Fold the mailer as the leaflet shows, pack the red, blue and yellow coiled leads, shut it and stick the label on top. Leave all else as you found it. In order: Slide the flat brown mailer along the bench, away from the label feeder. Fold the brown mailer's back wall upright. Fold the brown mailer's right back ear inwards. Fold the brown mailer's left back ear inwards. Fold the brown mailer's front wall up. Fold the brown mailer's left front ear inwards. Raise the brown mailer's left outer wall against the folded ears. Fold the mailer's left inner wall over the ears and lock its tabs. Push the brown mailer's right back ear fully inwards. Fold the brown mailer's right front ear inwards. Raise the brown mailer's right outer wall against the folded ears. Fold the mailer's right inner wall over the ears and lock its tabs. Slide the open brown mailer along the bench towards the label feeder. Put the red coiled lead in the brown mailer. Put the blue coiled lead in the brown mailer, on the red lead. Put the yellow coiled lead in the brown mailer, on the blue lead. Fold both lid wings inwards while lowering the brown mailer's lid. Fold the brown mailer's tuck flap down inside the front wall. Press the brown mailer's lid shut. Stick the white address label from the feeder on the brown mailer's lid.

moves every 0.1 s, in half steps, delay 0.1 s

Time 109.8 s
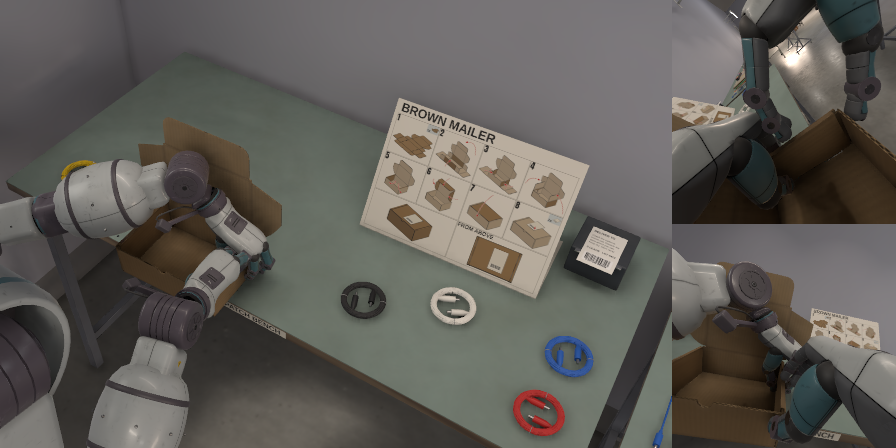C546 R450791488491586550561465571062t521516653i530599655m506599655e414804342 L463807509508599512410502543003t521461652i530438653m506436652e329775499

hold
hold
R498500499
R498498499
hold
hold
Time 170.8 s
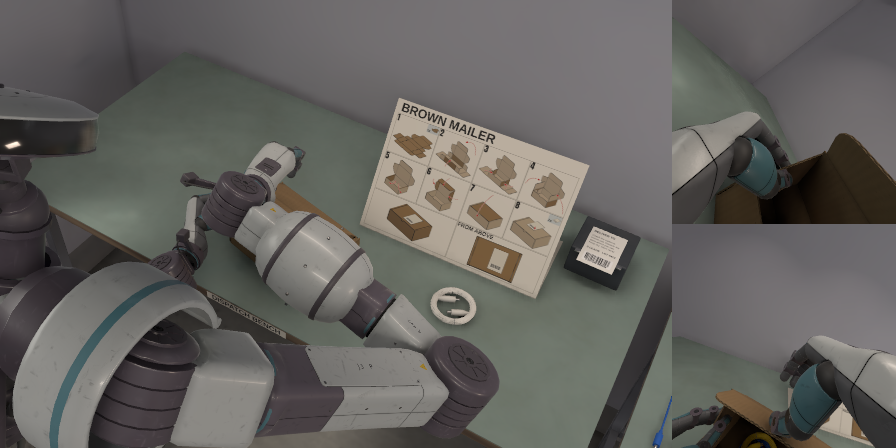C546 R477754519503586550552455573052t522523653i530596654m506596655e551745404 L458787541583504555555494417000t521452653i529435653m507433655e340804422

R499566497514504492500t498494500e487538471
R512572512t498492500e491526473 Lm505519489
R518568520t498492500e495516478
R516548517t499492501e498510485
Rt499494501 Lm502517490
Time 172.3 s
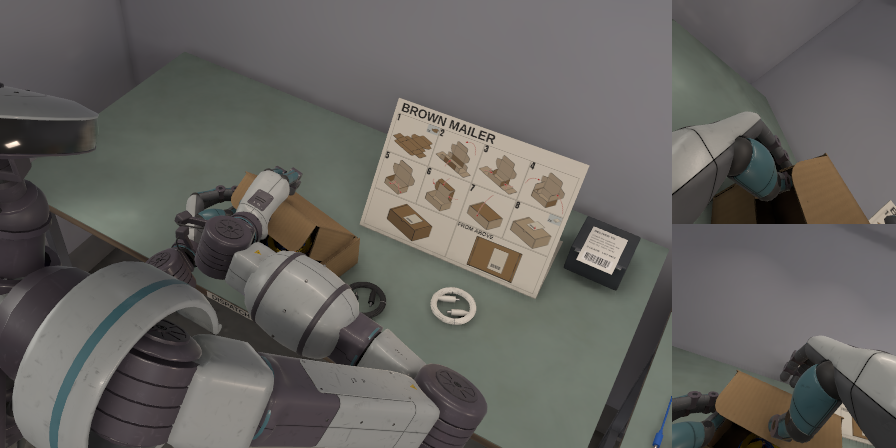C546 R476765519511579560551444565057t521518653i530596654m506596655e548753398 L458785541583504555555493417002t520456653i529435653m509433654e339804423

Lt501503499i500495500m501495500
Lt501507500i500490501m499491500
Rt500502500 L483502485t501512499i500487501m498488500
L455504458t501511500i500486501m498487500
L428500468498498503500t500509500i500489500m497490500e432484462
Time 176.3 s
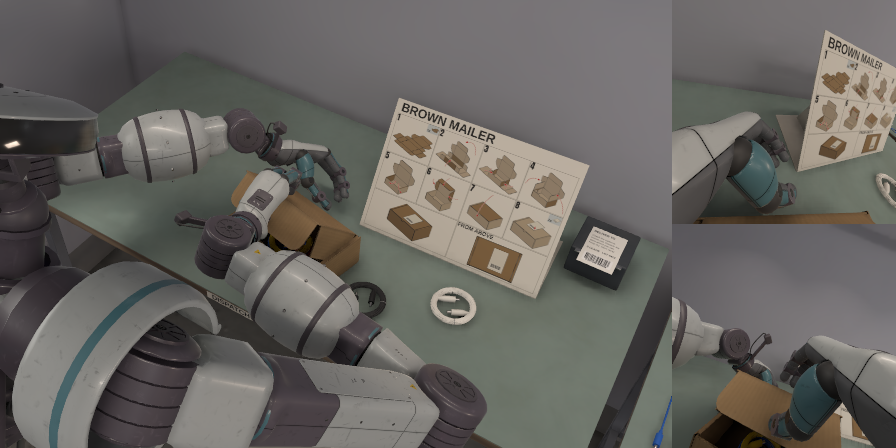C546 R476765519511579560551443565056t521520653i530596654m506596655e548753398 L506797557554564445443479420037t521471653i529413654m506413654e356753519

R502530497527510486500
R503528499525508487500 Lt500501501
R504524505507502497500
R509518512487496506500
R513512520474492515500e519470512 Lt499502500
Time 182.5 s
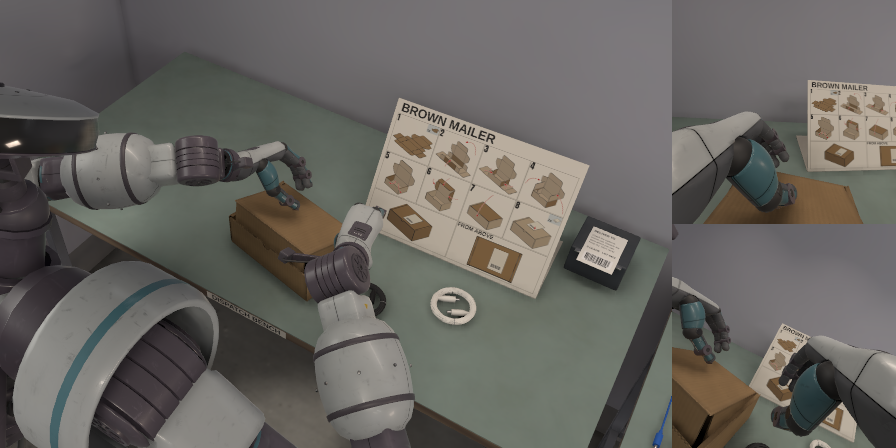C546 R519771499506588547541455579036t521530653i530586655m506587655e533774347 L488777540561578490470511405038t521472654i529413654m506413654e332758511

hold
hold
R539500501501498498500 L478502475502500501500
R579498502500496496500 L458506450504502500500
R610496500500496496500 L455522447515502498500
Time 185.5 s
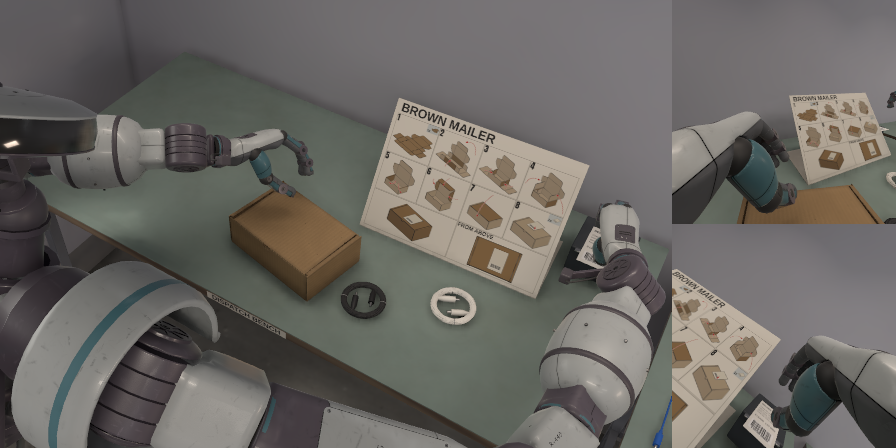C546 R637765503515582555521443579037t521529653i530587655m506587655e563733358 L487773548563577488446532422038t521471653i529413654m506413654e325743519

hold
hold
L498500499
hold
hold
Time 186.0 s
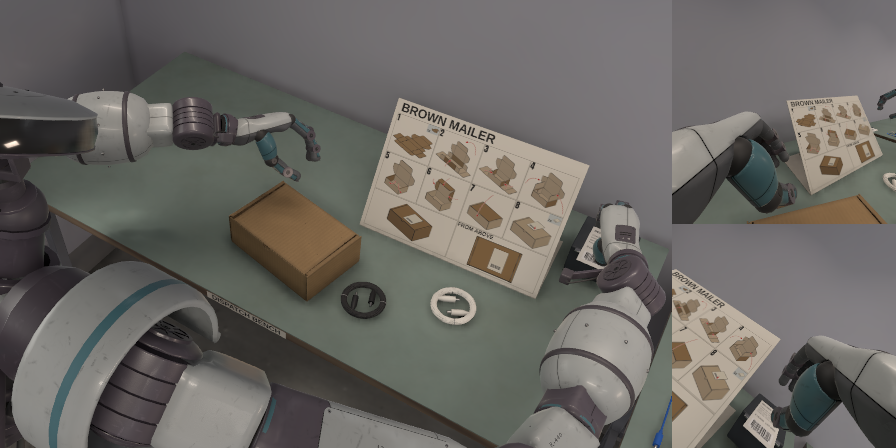C546 R637765503515582555521443579037t521529653i530587655m506587655e563733358 L489769553562577483440532427038t521471653i529413654m506413654e327736523

hold
R500502500 L503502499
hold
hold
R502500501
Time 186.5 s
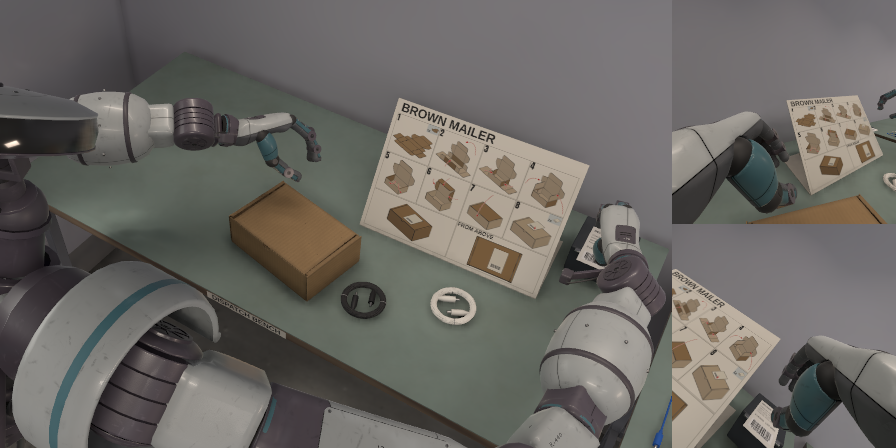C546 R637766503515582555521443579037t521529653i530587655m506587655e563733358 L490770553562577483440532427038t521471653i529413654m506413654e328737523

hold
hold
Re496512502
Re489530507
Re480544513
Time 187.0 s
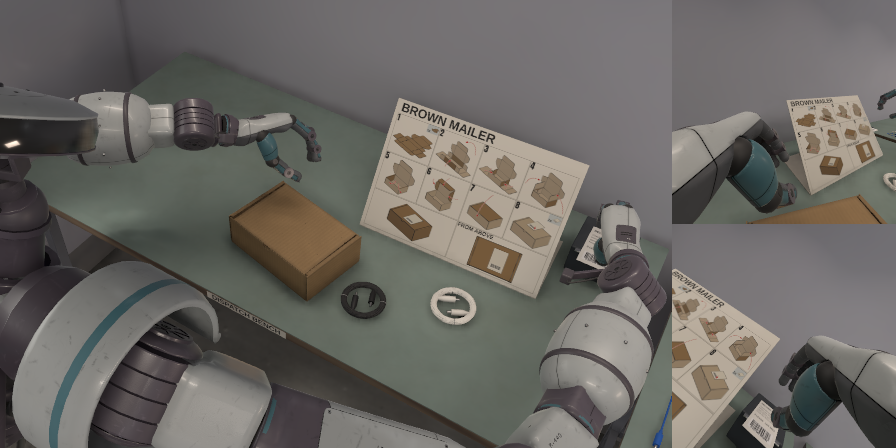C546 R637766503515582555521443579037t521529653i530587655m506587655e563734358 L490770553562577483440532427038t521471653i529413654m506413654e328737523

Re477548519
Re474550524
R501504498e472552527
Re469552530
Re470550533
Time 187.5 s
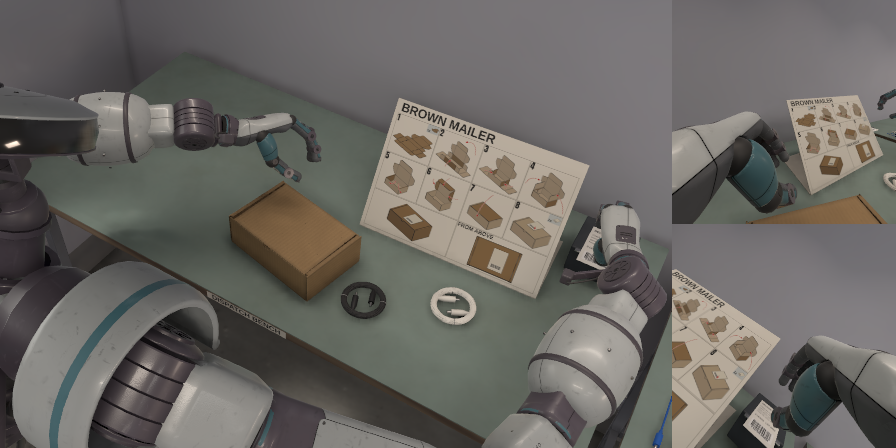C546 R637766503514582556521443579037t521529653i530587655m506587655e557746363 L490770553562577483440532427038t521471653i529413654m506413654e327737523

Re467550538
R500500500e467548543
Re463544548
Re464542551
R500500500e471530543
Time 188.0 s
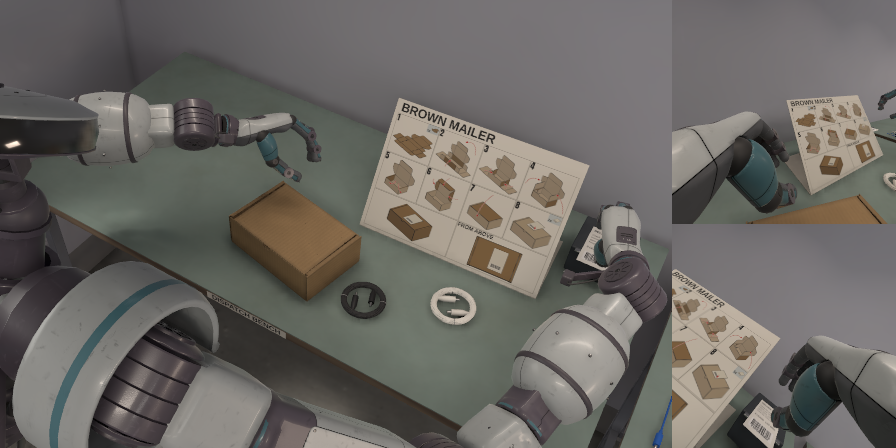C546 R637766503514582556521443579037t521529653i530587655m506587655e549758373 L490770553562577483440532427038t521471653i529413654m506413654e328737523

Re484516523
hold
hold
L500500500
hold
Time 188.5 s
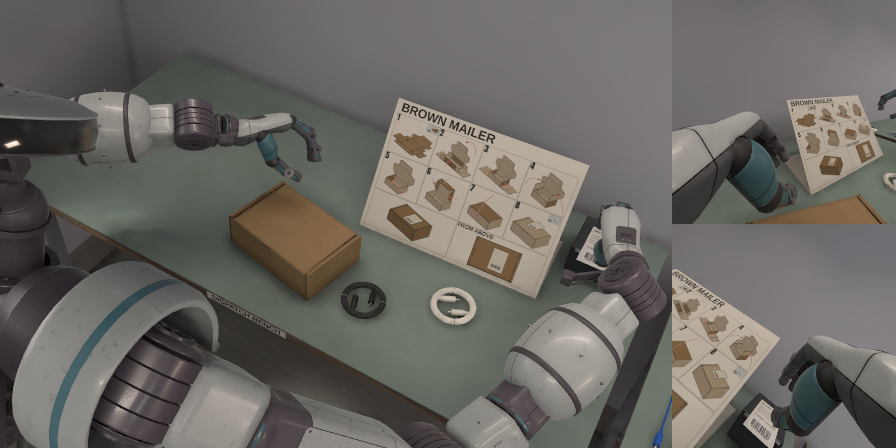C546 R637766503515582556521443579037t521529653i530587655m506587655e545762379 L490770553562577483440532427038t521471653i529413654m506413654e328737523

R502506501503500499500
R502532501514500497500
R503564499526502492500
R503586499534502490500
R504590500537504490500
R505590503537502490500
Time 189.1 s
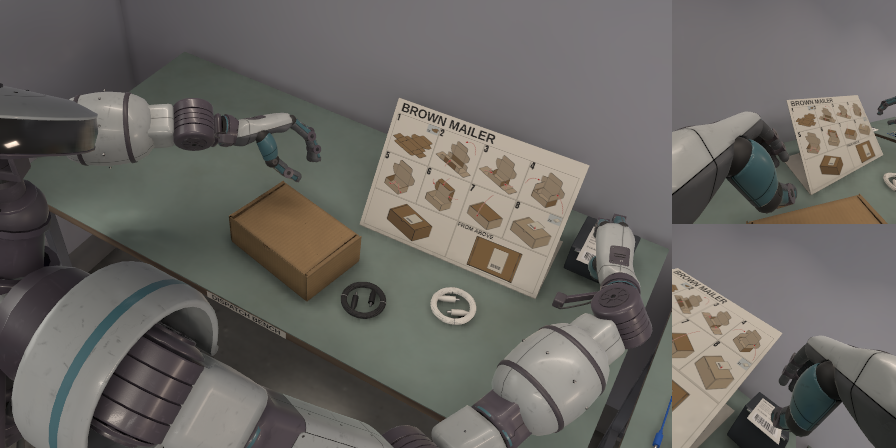C546 R638775503518572567519431570037t521529653i530587655m506587655e538770381 L490770553562577483440532427038t521471653i529413654m506413654e327737523

R507590507537502490500
R513572517530502490500
R515556528520502494500
R519530538509502496500
R519514538
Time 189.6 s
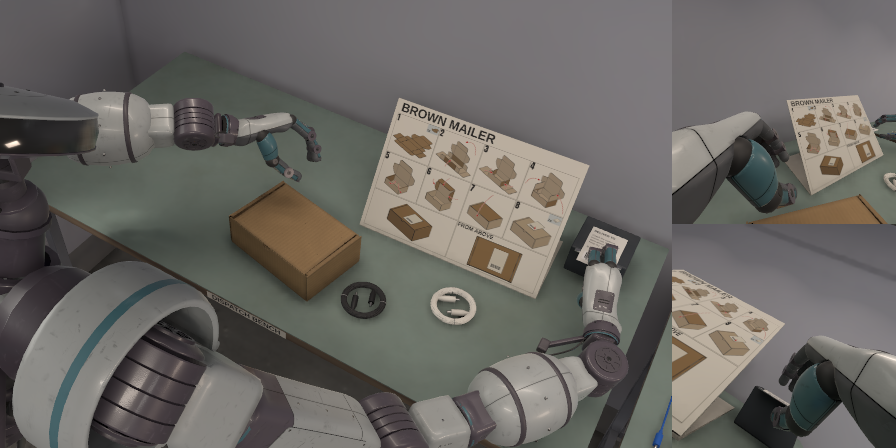C546 R640793507524550584513413548037t521529653i530587655m506587655e529772399 L490770554562577483440532427038t521471653i529413654m506413654e328737523

R515502526
hold
hold
R500498500500500500500
hold
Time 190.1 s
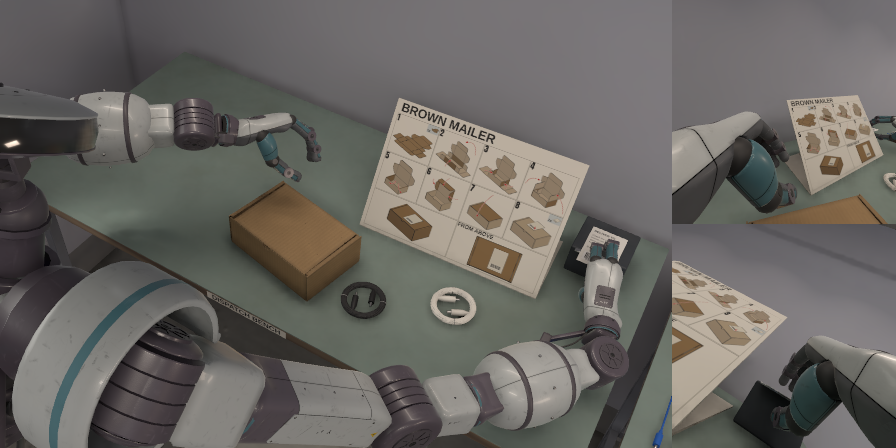C546 R643795512524549584513413547037t521529653i530587655m506587655e534766405 L490770554562577483440532427038t521471653i529413654m506413654e328737523

hold
Rt500504500i500497500m500496500
Rt500506500i500495500m500495500
Ri500495500m500494500
Rt500505500i500495500m500494500
Rt500504500i500495500m500494500
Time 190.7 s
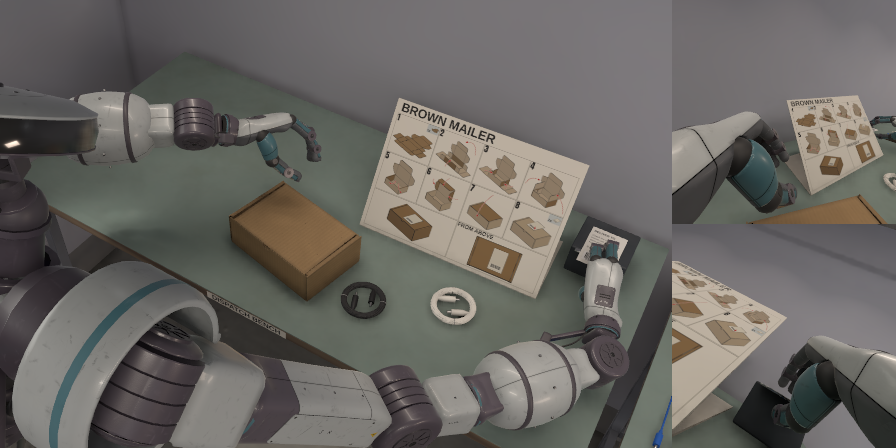C546 R643795512524549584513413547027t521534653i530583655m506582655e534766405 L490770554562577483440532427038t521471653i529413654m506413654e328737523

Rt500504500i500495500m500494500
Rt500504500i500495500m500494500
Rt500504500i500495500m500494500
Rt500504500i500495500m500494500
Rt500505500i500495500m500494500
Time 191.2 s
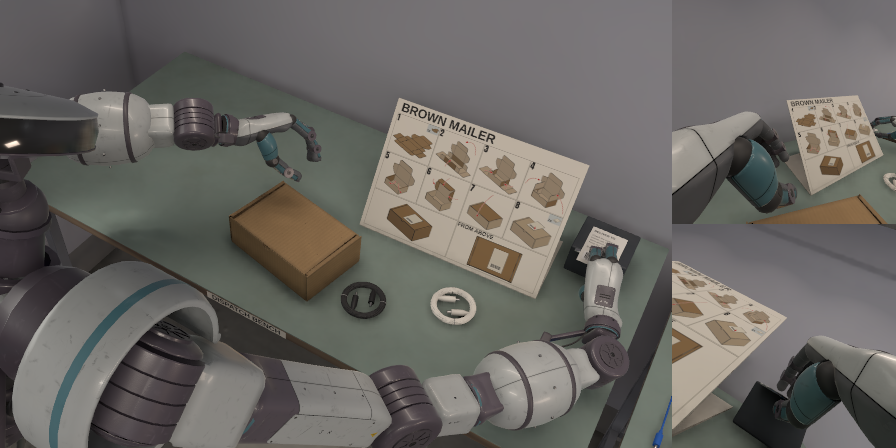C546 R643795512524549584513413547014t522540653i530576655m506573655e534766405 L490770554562577483440532427038t521471653i529413654m506413654e328737523

Rt500505500i500494500m500500499
Rt500505500i500494500
Rt500505500i500494500m500501499
Rt500505500i500499499
Rt500502499i500496498
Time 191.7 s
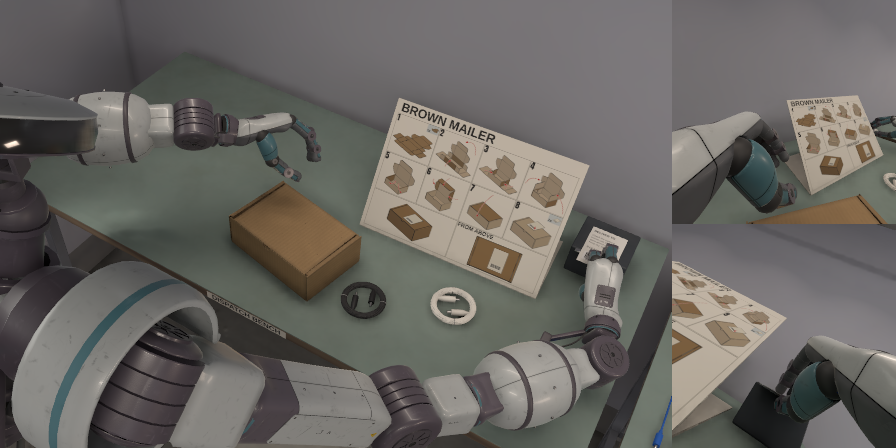C546 R643794512524548584513412547004t522546654i530569656m506571654e533766405 L490770554562577483440532427038t521471653i529413654m506413654e328737523

Rt500506497i500493497m500498499
Rt500509497i500489497m500497499
R500502500t501512496i500488496m500496498
Rm500497499
Ri499489496e508500484
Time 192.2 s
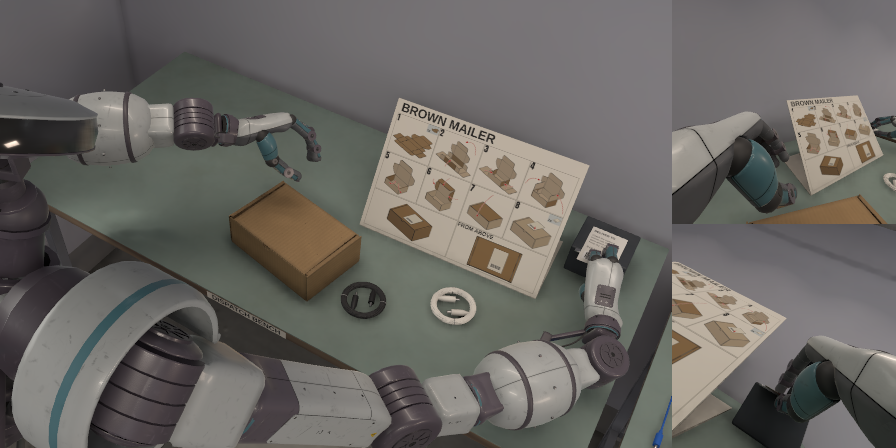C546 R643794512524548584513412546001t522548653i530569655m506570654e534766405 L490770554562577483440532427038t521471653i529413654m506413654e328737523

Re511502474
R500504500t500509497e514500473
Re512498477
R500496500
R501478503e506504478
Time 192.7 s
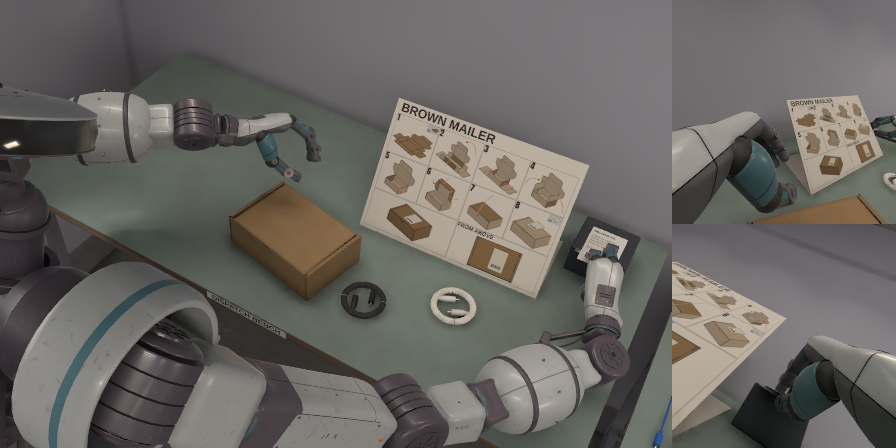C546 R643794512524548584513412546000t522549653i530568655m506569654e536766401 L490770553562577483440532427038t521471653i529413654m506413654e327737523

R502456504e505506477
R505434508e507502476
R505418508
R505402508
R497402493m500497498
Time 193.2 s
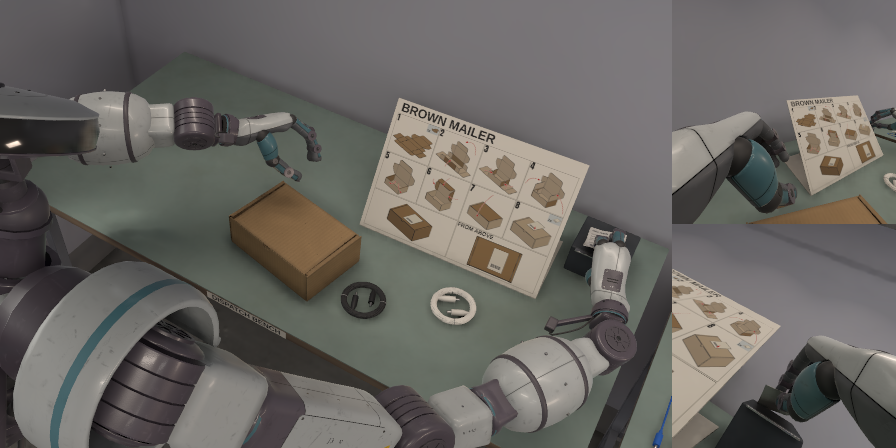C546 R644782513524549584514413547000t521550652i530566654m506569654e537766396 L490770554562577483440532427038t521471653i529413654m506413654e328737523

R477414458
R455444421e488540378
R443468399e477544361
R440482392e469538368
R439494394e460536374
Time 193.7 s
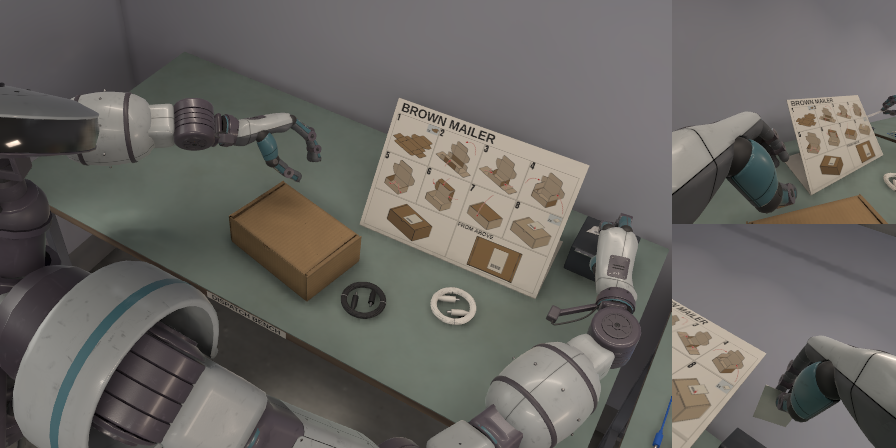C546 R637764501525549583514413547000t521550652i530566654m505569653e537772373 L490770554562577483440532427038t521471653i529413654m506413654e328737523

R439496394e457528379
R439496394e455522383
R435494408e452518395
R419502448500500500500e452518418
R404506492502502501500e451520442
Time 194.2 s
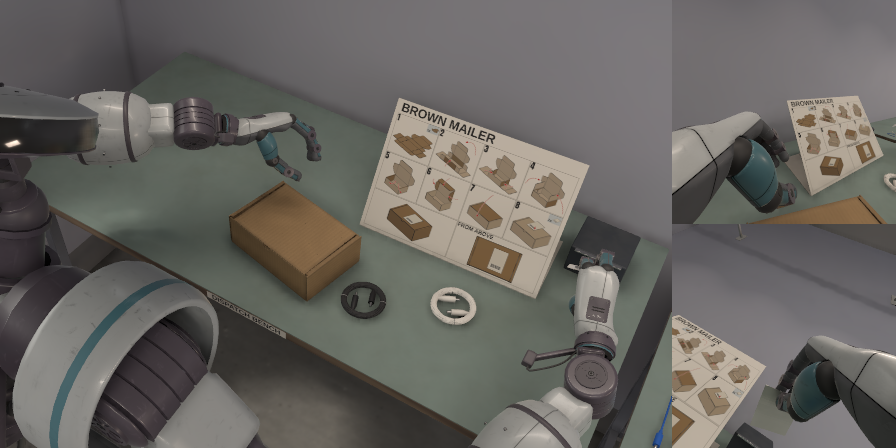C546 R622762476525549584514413547000t521550652i530566654m505569653e527778343 L490770554562577483440532427038t521471653i529413654m506413654e327737523

R392506527503504499500e459516456
R388510541501504498500e469508459
R386506545501504498500e485496460
R387504543500504500500
R386506545502504501500
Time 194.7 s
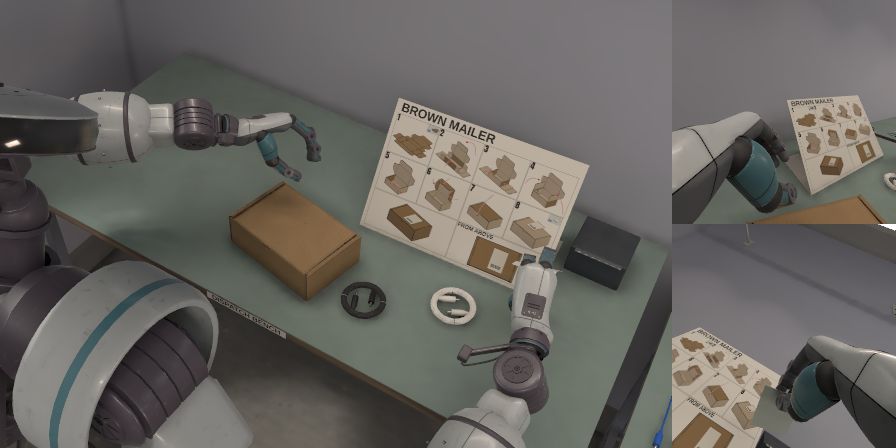C546 R595763481528548583515412546000t521550652i530566654m505569653e519780330 L490770554562577483440532427038t521471653i529413654m506413654e327737523

R386504545503504499500e568424458
R385506546503504499500e568428481
R386508545500504500500t502507498m501496498e551454505
R386506545500504500500
R387508543500504500500
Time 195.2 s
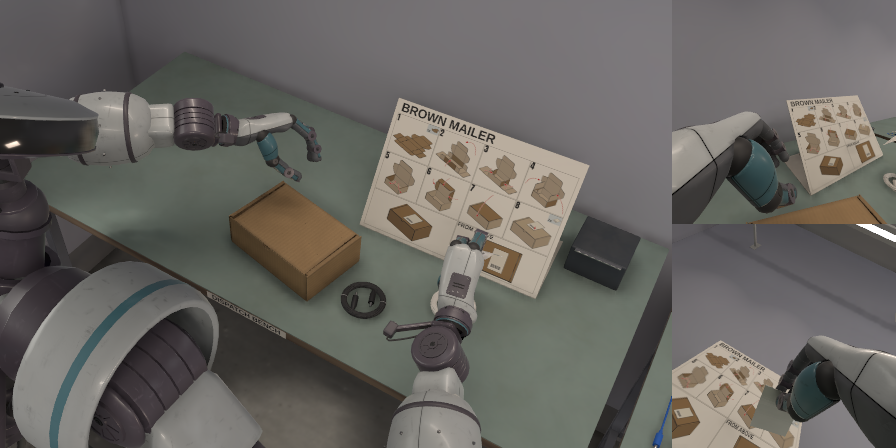C546 R567765491532547582517412544000t522550652i530566654m506568653e533764322 L490770554562577483440532427038t521471653i529413654m506413654e328736523

R386504545502504501500e492532544
R386506545502504501500e476546551
R386508545500504500500e456562555
R388504544501504498500e444570557
R386506545500504500500e439570561
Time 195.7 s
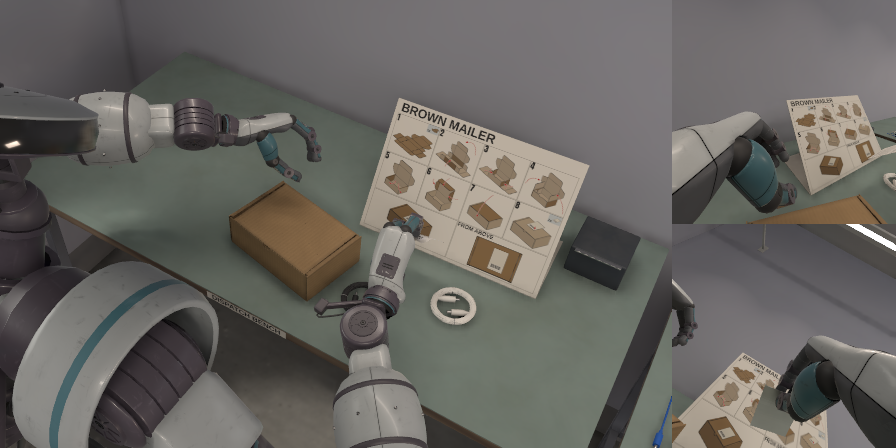C546 R539767502536547581519412543000t522550652i530566654m506568653e529772333 L490770554562577483440532427038t521471653i529413654m506413654e328737523

R386506545500506500500
R386504545
R387508543501504498500
R387508543503504499500
R386506545502506501500e410556566
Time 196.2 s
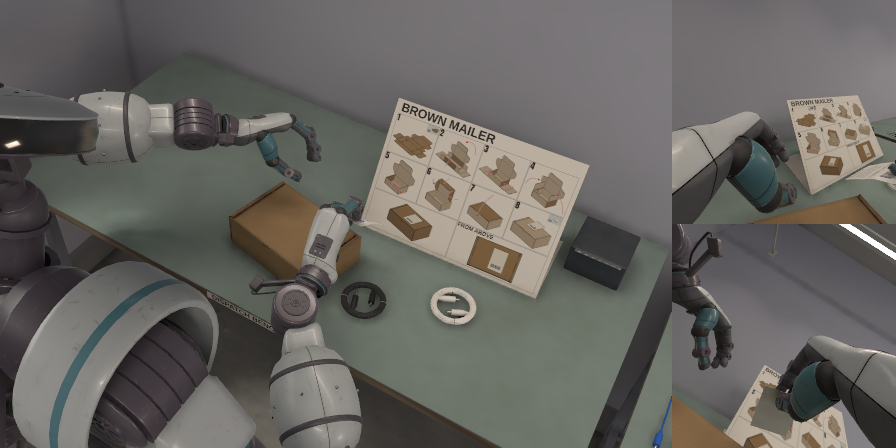C546 R510768513539546579520411542000t522550652i530566654m506568653e514788349 L490770554562577483440532427038t521471653i529413654m506413654e328737523

R386506545e407550567
R401506538500504500500e419536556
R442504521
hold
hold
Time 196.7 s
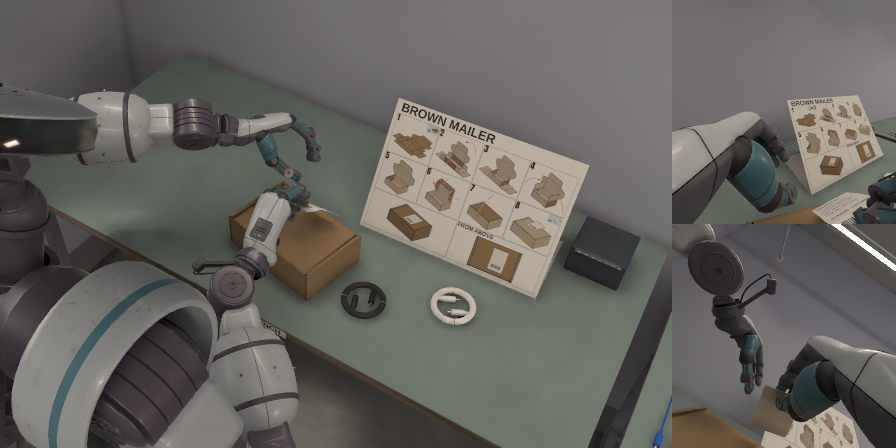C546 R486769523543545578522411540000t522550652i530566654m506568653e494799363 L490770554562577483440532427038t521471653i529413654m506413654e328736523

hold
hold
hold
hold
R500500500i500493498m500495498
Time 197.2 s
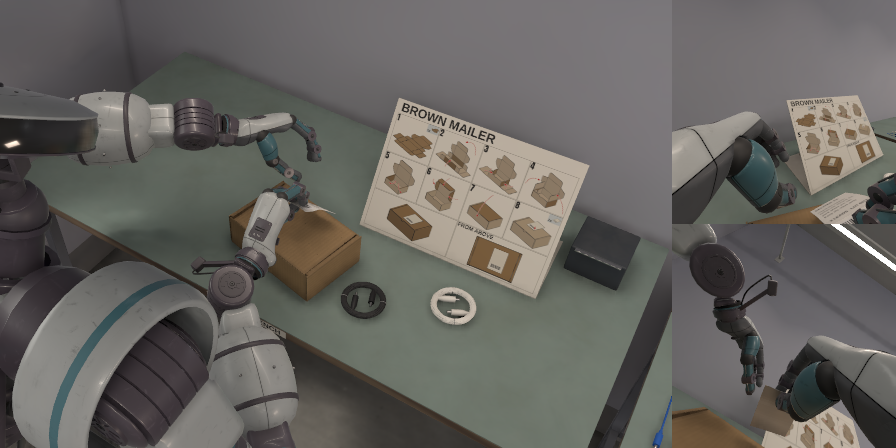C546 R486770522543545578522411540000t522550652i530566654m506568653e494798363 L490770554562577483440532427038t521471653i529413654m506413654e328737523

hold
hold
hold
R501526506 L510500487
R504550509 L521498478
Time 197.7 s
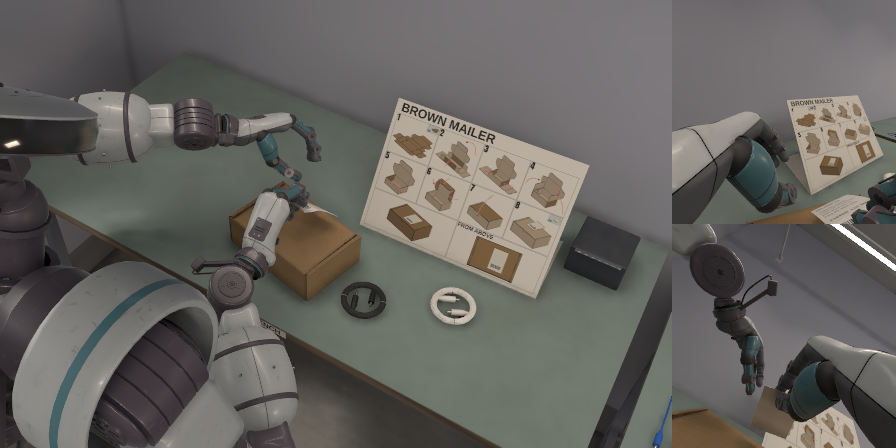C546 R486770522542545578522411540000t522550653i530565655m506567653e494798363 L490770554562577483440532427038t521471653i529413654m506413654e328737523

R494562499 L521500478
R484552483
R476550474
R477546476
R485532486
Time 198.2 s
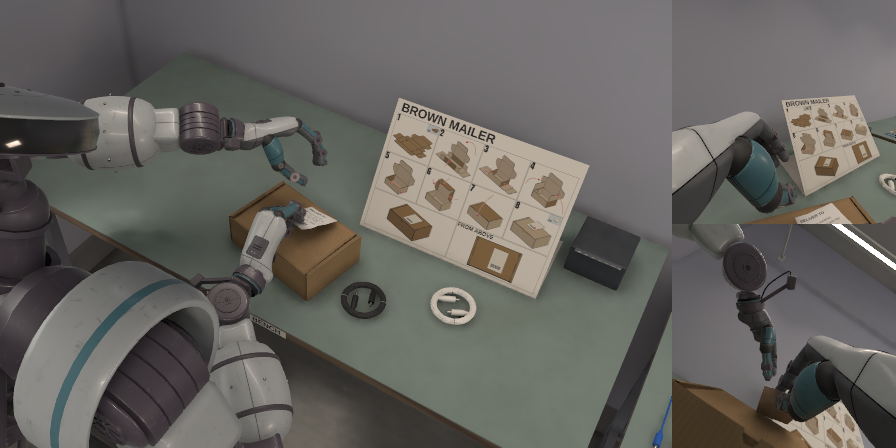C546 R484782520542545578522411540000t522550653i530565655m506567653e491799359 L493770550562577483440532427038t521471653i529413654m506413654e330739523

R494514494 L500500500
R500502500
hold
hold
hold
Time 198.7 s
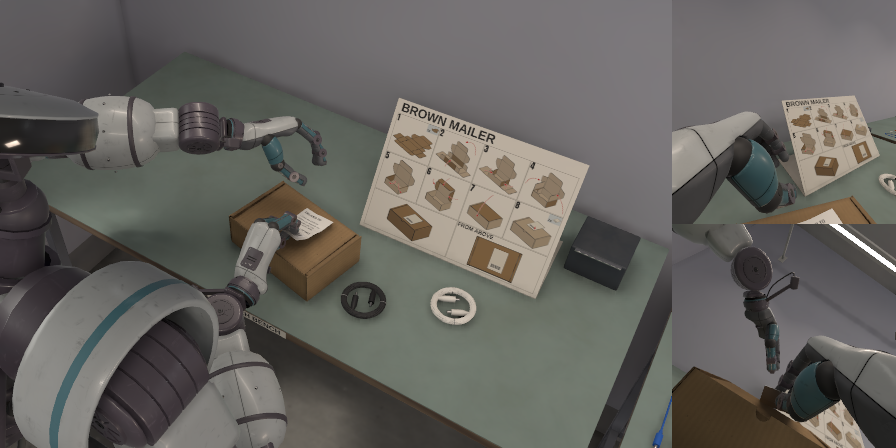C546 R482786519543545578522411540000t522550653i530565655m506567653e489800356 L493770550562577483440532427038t521471653i529413654m506413654e330739523

hold
L498500499
hold
hold
hold
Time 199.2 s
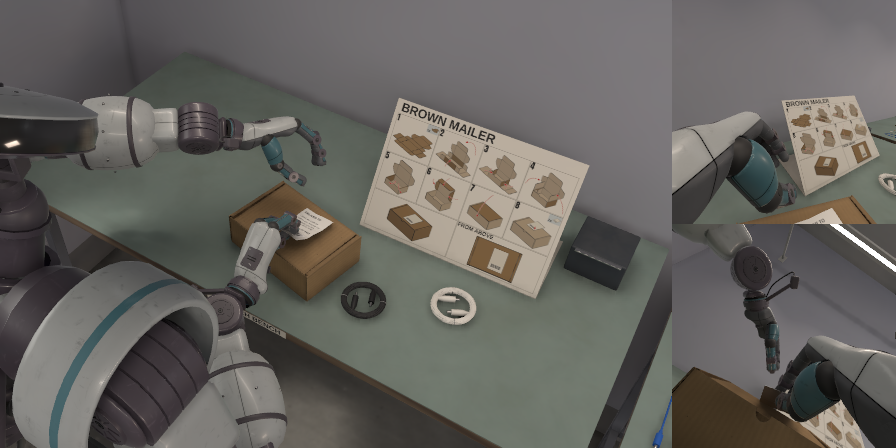C546 R482786519542545578522411540000t522550653i530565655m506567653e489800356 L493770550562577483440532427038t521471653i529413654m506413654e330739522

L519522469
L535544439
L538570427
L523572448
L507568469
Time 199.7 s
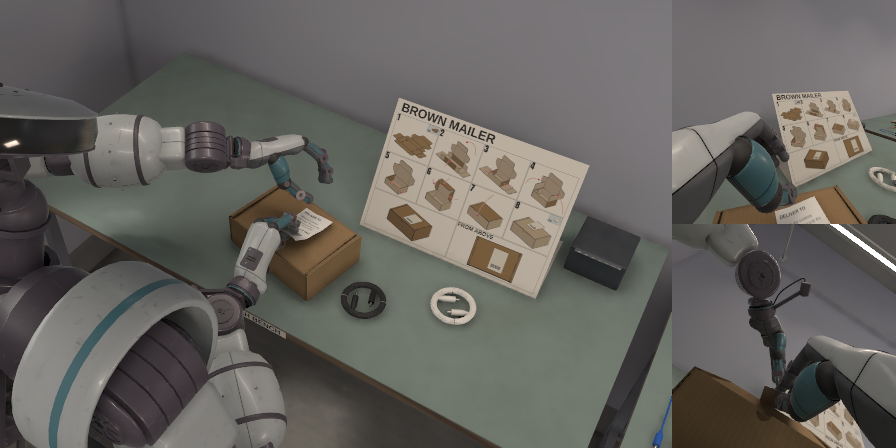C546 R482786519542545578522411540000t522550653i530565655m506567653e489800356 L498777541562577482440531427038t521471653i529413654m506413654e334748519

L499552486e499526483
L497528498
L499514502500500500500
L502512501
Lt496503501
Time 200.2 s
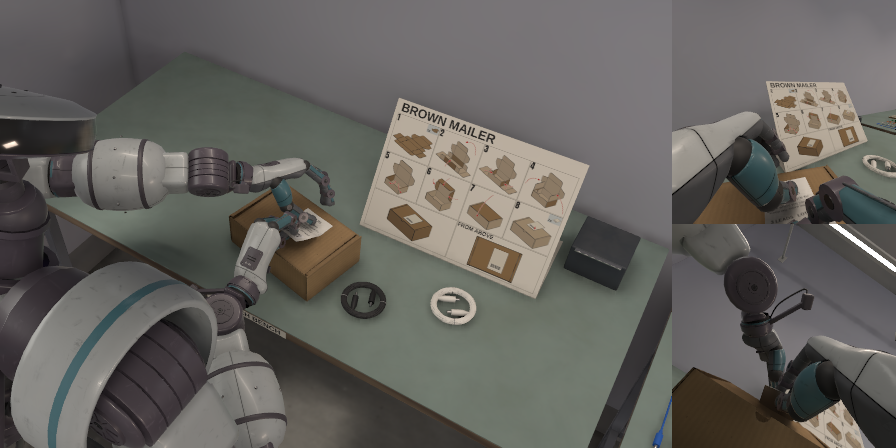C546 R482786519543545578522411540000t522549653i530566655m506565652e489800356 L498786537562576482440532427035t524469653i529413654m506413654e334754515

hold
R502500501t501504499i500496499m500500499 L502512501t495504501
R502498504t501500500i500499500m500499500 L503516502t494505501
R504498505t500499500i500501500m500501500 L503518502t494506501
Lt494506501
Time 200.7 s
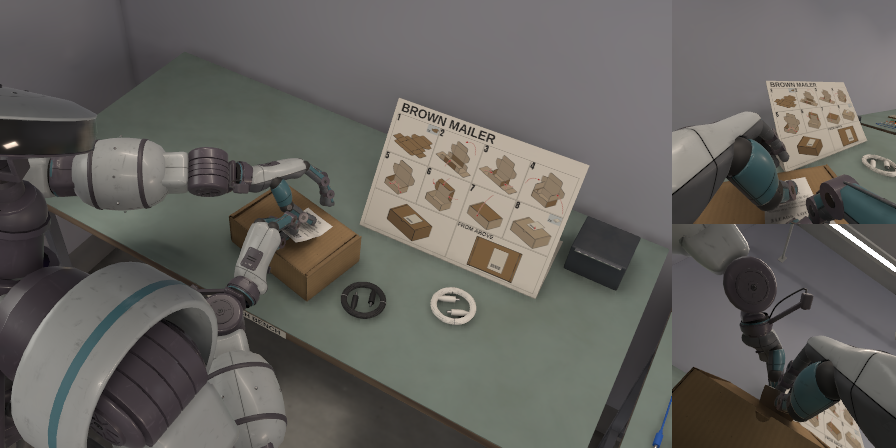C546 R482786518543545578522411540000t522548653i530566656m506565652e489800356 L498786537562576482440531427034t524468653i529413654m506413654e334754515

R500500500496500502500t500499499i500501499m500502500 Lt493507501
R493498493489500507500t500499500i500501500m500502500 Lt492508501
R488494485483500508500t500495500i500505500m500505501 Lt492509501
R482490480480500509500t500492500i500511500m500510502 Lt491509501
R481488470482500510500t500490499i500510500m500510502 Lt490508500
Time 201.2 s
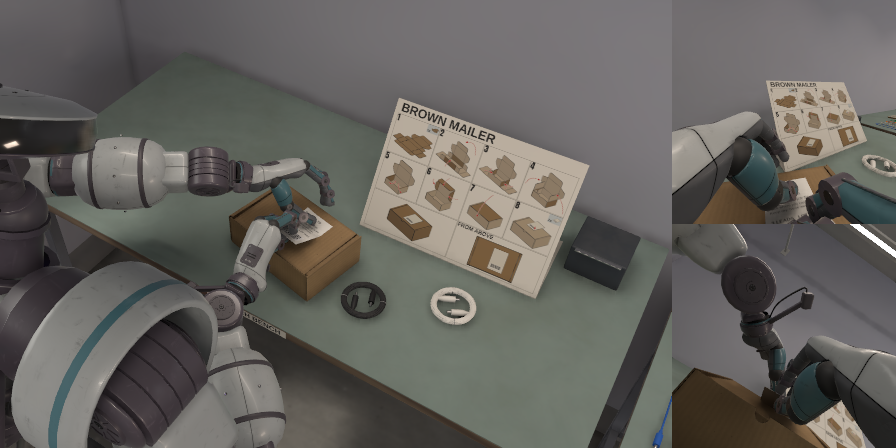C546 R481786518541551575525414545005t522543654i530569655m506568652e489800356 L498786537562576481440531426036t525469653i529413654m506413654e334753515

R484488462485498509500t500492499 Lt488505500
R501484449490498505500 Lt487503499
R528476435493500503500 Lt486501499
R556470431499500502500t502500499 L506506506t485502499
R577468440503500499500 L510478511t485503500
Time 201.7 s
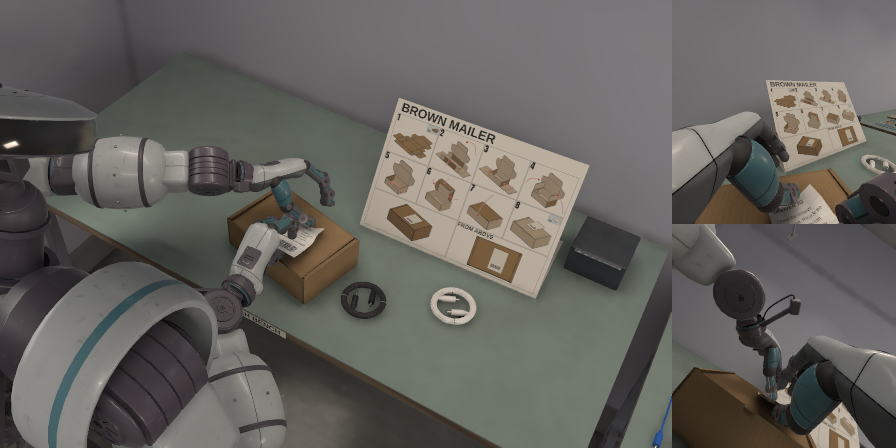C546 R481783507538561570529421554025t521533653i530579655m506578654e492798349 L498786537562576481440530426038t525472653i529413654m506413654e334753515

R586468452504500498500t501501500 L515480518
R586470456505502496500t500502500 L515510521t495501500
R584472455t500502501e556452440 L510536514t507497500
R585474454504500498500t500502501e553450437 L506530506t509497500
R588476456504500498500t500502501e555444438 L499510494t506498500
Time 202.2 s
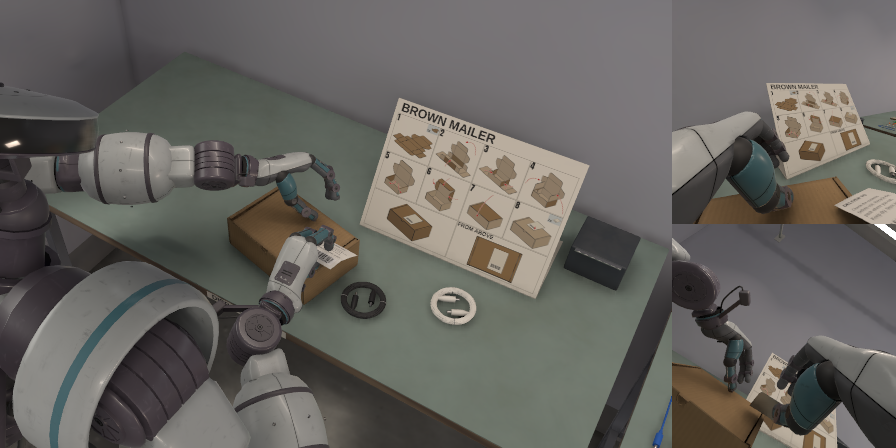C546 R501775494539559571528419552023t522535652i530579655m506578654e509787334 L500785540562577482440531426039t516472653i529413654m506413654e337752517

R592478458504502498500t499502500e554440439 L489482479
R572478467504502498500e540450454 L478478467t501504501
R535488482t499501500 L466508463t500502500
L468538468t499501500
R499500502 L482526484
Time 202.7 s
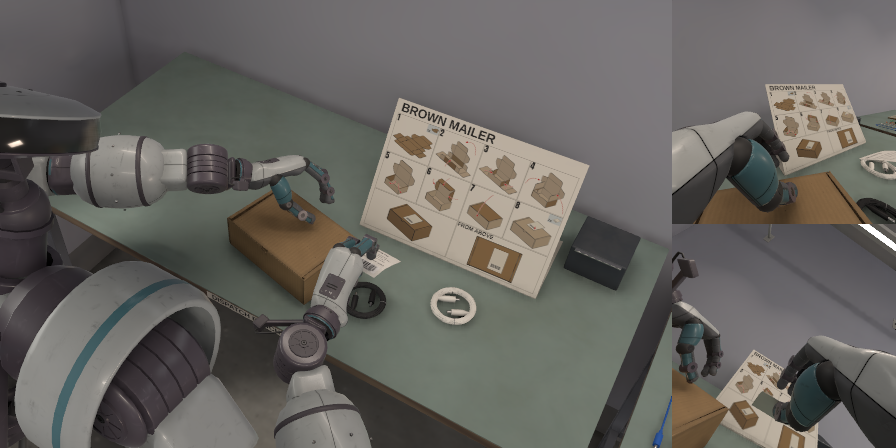C546 R519770485539556573527417549021t521537653i530579655m506578654e520774321 L497785535562577483440532427037t523471653i529413654m506413654e333754514

L493498493
L490472486t496506501e484484507
L483474478e477486502
L475508475t499502500
L480538478
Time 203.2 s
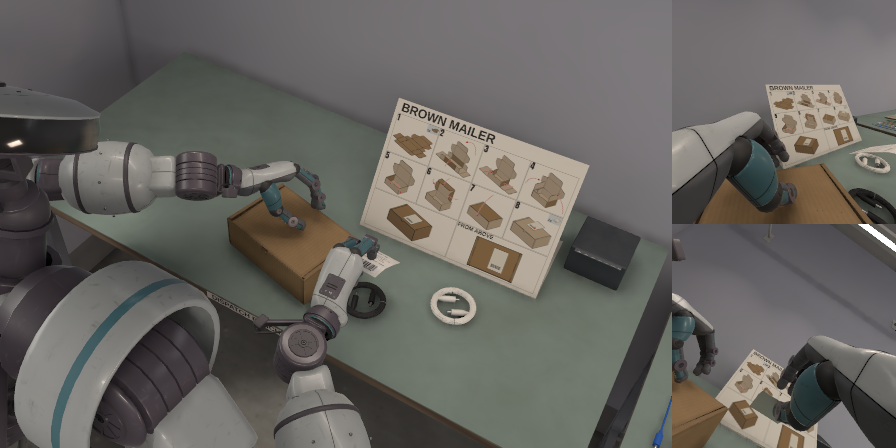C546 R519770485540556573527417549021t521537653i530579655m506578654e520775321 L493783531562576483440532427038t521471653i529413654m506413654e328754513

Rt500499500 L490528489t501499500
L495500492
L490474486t498504501
L484474481t498505501
L479506477t499502500
